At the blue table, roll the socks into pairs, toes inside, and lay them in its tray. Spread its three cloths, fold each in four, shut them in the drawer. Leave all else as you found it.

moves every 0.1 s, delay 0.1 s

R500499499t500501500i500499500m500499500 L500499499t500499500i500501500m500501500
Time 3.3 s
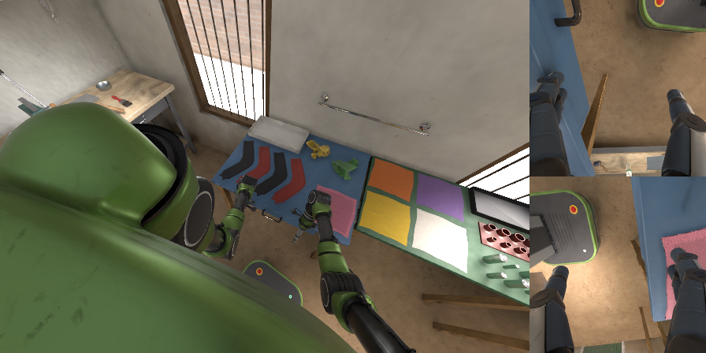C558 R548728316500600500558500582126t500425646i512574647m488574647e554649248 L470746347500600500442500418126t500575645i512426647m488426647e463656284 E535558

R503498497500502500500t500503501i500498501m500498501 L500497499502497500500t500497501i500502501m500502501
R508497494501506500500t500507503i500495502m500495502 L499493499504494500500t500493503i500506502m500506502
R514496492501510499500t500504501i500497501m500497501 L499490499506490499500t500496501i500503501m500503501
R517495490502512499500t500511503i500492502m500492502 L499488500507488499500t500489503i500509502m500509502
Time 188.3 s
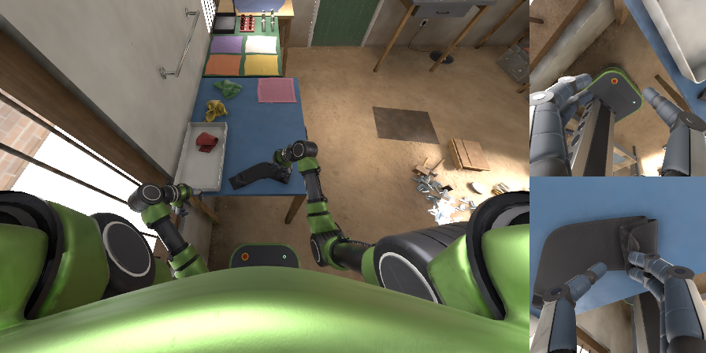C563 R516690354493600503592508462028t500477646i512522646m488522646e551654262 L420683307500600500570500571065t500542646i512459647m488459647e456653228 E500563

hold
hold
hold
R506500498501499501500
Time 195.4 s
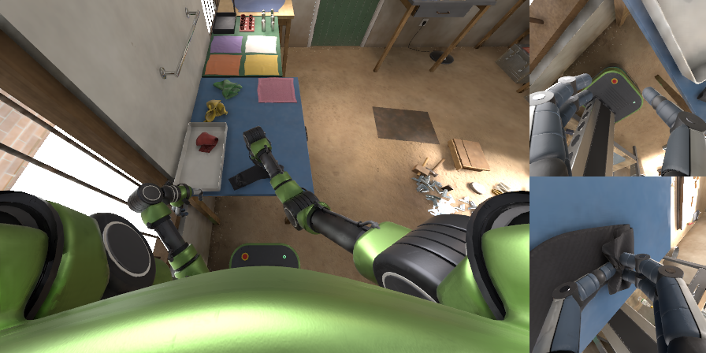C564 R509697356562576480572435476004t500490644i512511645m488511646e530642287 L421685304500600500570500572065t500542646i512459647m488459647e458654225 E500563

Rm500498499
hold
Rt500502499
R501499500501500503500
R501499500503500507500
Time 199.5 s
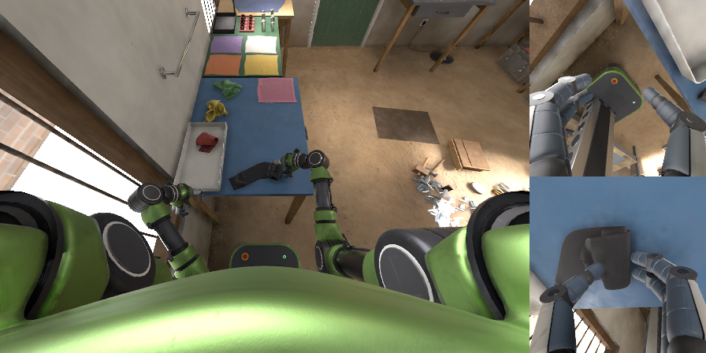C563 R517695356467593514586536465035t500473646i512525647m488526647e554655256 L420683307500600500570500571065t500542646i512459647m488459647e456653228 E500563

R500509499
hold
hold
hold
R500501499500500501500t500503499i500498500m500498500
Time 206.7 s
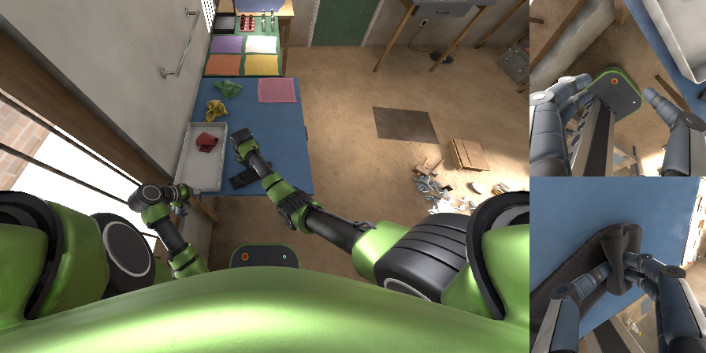C564 R493697358555583501583445501014t500484645i512515646m488515646e525640287 L421685304500600500570500572065t500542646i512459647m488459647e458654225 E500563

R493499499500500516500t500491500i500508500m500508500
R498498499500500517500t500497500
R502497499500500518500t500501500
R503496500500500518500
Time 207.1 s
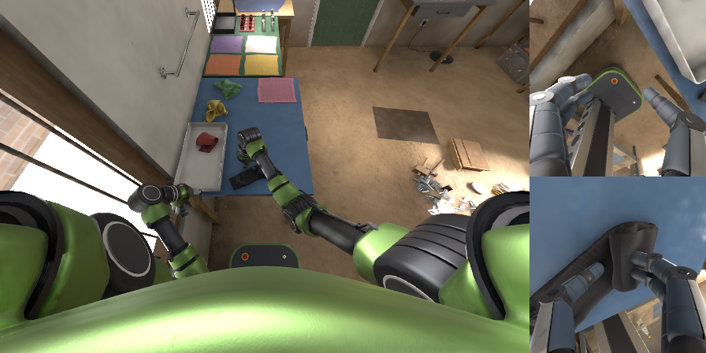C564 R490697358538593501593462502034t500473645i512525647m488525647e530643285 L421685304500600500570500572065t500542646i512459647m488459647e458654225 E500563

R504494499500500518500
R504493499500500518500
R504491499500500518500
R504490499500500518500
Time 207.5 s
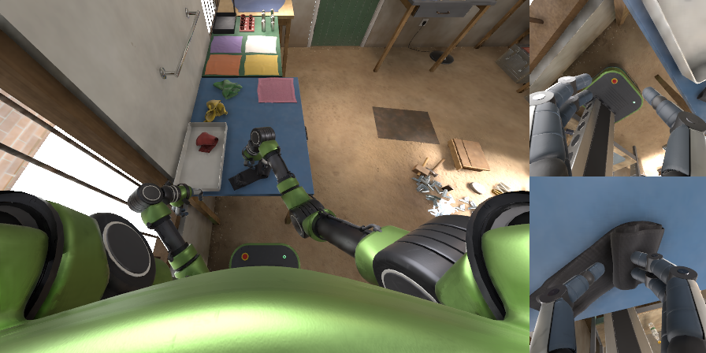C564 R490695358517599500599483502034t500474645i512525647m488525647e536646282 L421685304500600500570500572065t500542646i512459647m488459647e458654225 E500563

R505488500500500517500
R506487499500500516500
R506486499500500515500
R506486499500500515500
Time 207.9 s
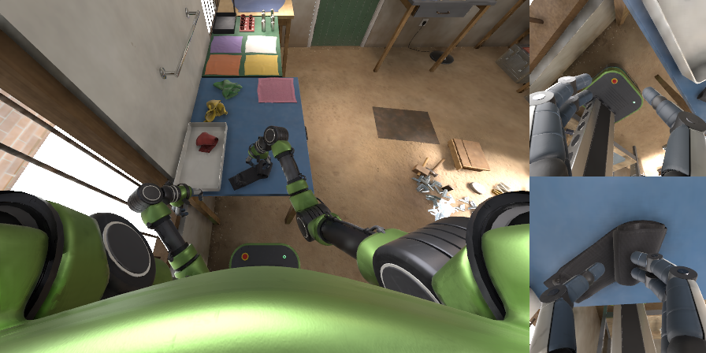C564 R491691358496600500600504502034t500474645i512525647m488525647e541648279 L421685304500600500570500572065t500542646i512459647m488459647e458654225 E500563

R505487499500500513500
R505487500500500511500
R503491499500500507500
R502495499500500504500
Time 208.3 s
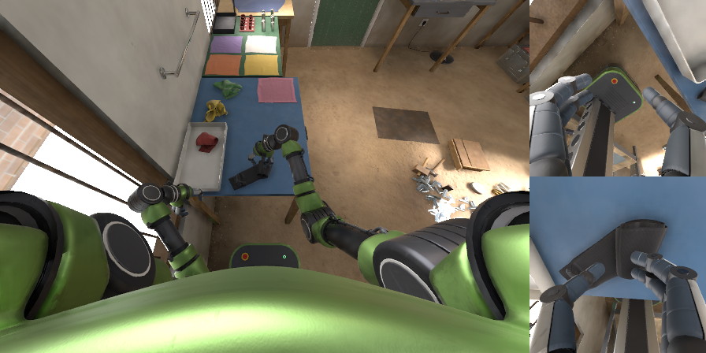C564 R493686358481598500598519502034t500474645i512525647m488525647e545650277 L421685304500600500570500572065t500542646i512459647m488459647e457654225 E500563

hold
hold
hold
R506500499500502501500t500499500i500501500m500501500
R511500500500504503500t500497500i500502500m500502500
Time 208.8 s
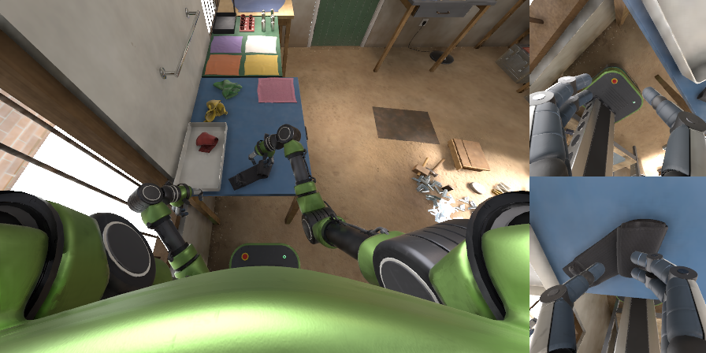C564 R493686358479598500598521502034t500474645i512525647m488525647e546650277 L421685304500600500570500572065t500542646i512459647m488459647e458654225 E500563

R515502500500506504500
R516503500501507505500t500497500i500503500m500503500
R516505499501508505500t500498500m500503500
R516506499501509505500t500497500i500504500m500504500
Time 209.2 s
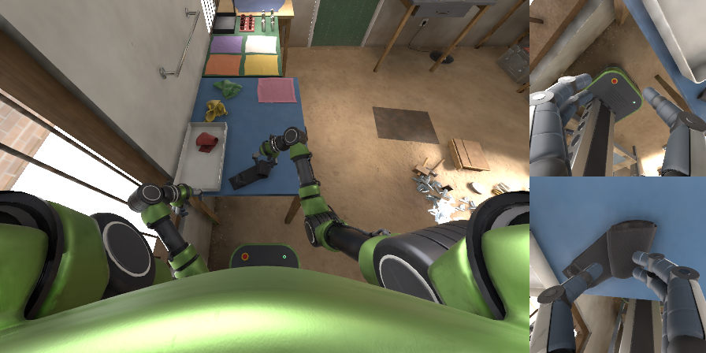C564 R498687359474597502596526495039t500471645i512527647m488527647e548651274 L421685304500600500570500572065t500542646i512459647m488459647e458654225 E500563

R514508499501509506500
R512510500501509506500t500497500i500503500m500503500
R508511500501508505500
R505513499500506504500
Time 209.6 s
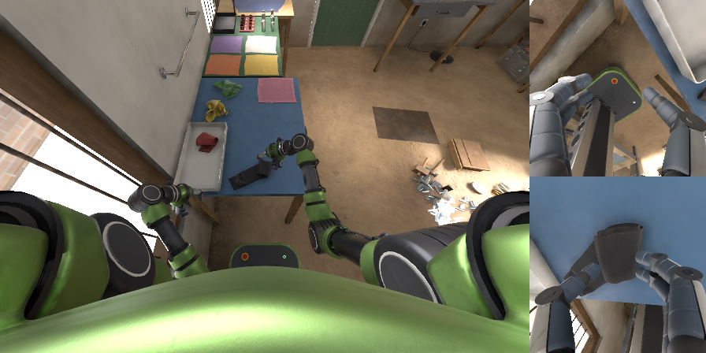C564 R502690359468595506593532485046t500468645i512531647m488531647e551653269 L421685304500600500570500572065t500542646i512459647m488459647e457654225 E500563

R502515499500504503500
R501517499
R500518499
R500517499
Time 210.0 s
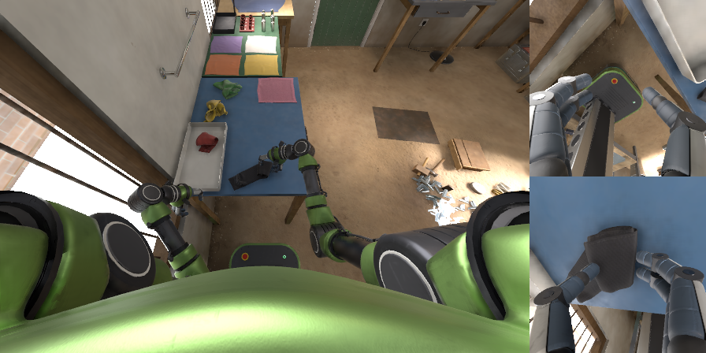C563 R502694361465593507591536480047t500467645i512531647m488532647e551652269 L421683307500600500570500571065t500542646i512459647m488459647e456653228 E500563

R500512499
hold
hold
Ri500501500
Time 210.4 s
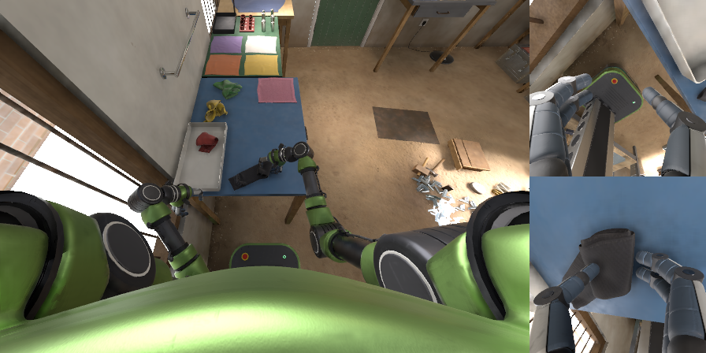C563 R504697364465593508591535480047t500467645i512531646m488531646e552652270 L422683309500600500570500571065t500542646i512459647m488459647e458652230 E500563

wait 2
Ri500502500m500502500
Rt500502500i500499500m500499500
Rt500505499i500497500m500497500
R500501499501500501500t500505499i500496500m500496500
R499502499t500505499i500496500m500496500
Rt500504500i500496500m500496500
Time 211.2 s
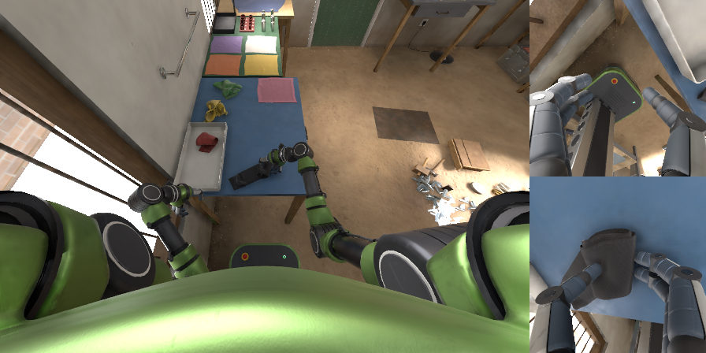C563 R502698362465593508591536480040t500471645i512528646m488528646e551652268 L421683307500600500570500571065t500542646i512459647m488459647e456653228 E500563

R499501500500500501500t500504500m500497500
R499501500500500502500t500504500i500497500m500497500
R499501500t500504500i500497500m500497500
R499502499t500504500i500497500m500497500
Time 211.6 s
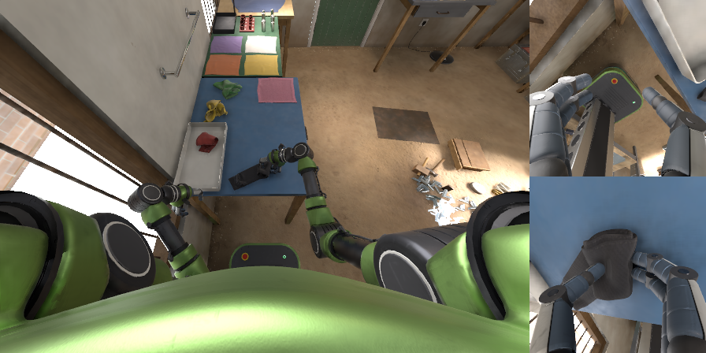C563 R502698362464593508591537480032t500475645i512524646m488524646e551652268 L420683307500600500570500571065t500542646i512459647m488459647e456653228 E500563

R499502499500500501500i500497500m500497500
Rt500504499i500497500m500497500
R499502499501500501500i500497500m500497500
R499501500501500501500t500504499
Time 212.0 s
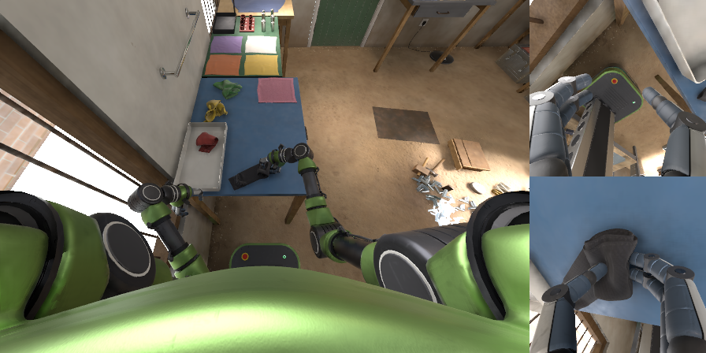C563 R503698364463592508590538480025t500478645i512520646m488520646e553652270 L422683310500600500570500571065t500542646i512459647m488459647e458652230 E500563

Ri500498500m500498500
hold
Rt500503500i500498500m500498500
hold
R500500499
Rt500504499i500498500m500498500
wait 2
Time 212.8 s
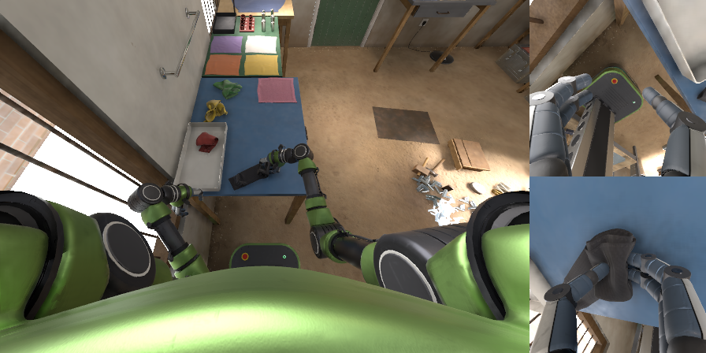C563 R501699362462592509590539480018t500481644i512517646m488517646e551653268 L421683307500600500570500571065t500542646i512459647m488459647e456653228 E500563

Ri500498500m500498500
hold
Rt500503500
hold
Rt500504500
Rt500504499i500498500m500498500
hold
Rt500504499
Rt500504499i500498499m500498499
R499496499499498497500
R496491498498497493500t500504499
R494486498498496489500
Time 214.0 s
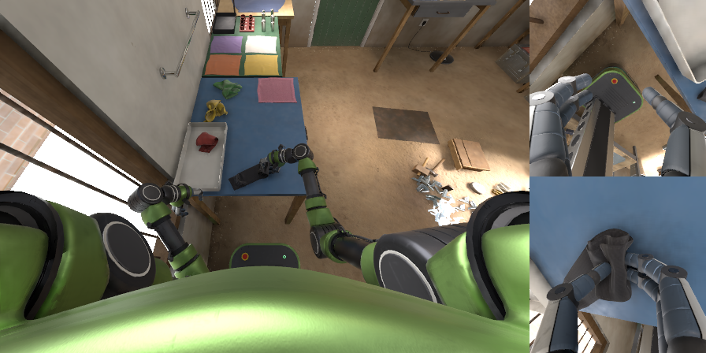C563 R501698362463592508590538481014t500483645i512514645m488514645e551652268 L421683307500600500570500571065t500542646i512459647m488459647e456653228 E500563

R492485498498495486500
R491485498498494485500t500503499m500498500
R490486497498493484500i500498500
R489487496498492484500
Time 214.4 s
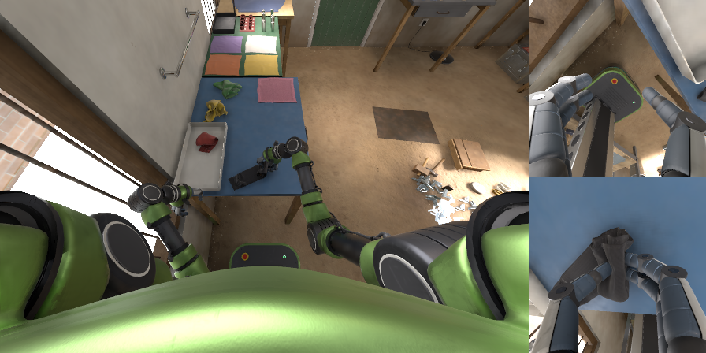C564 R499696359477597504596524486012t500485644i512514645m488514645e549653270 L421685304500600500570500572065t500542646i512459647m488459647e457654225 E500563

R488488496499492483500
R487490495499491483500t500503499
R486491495499490482500
R485493495499489482500
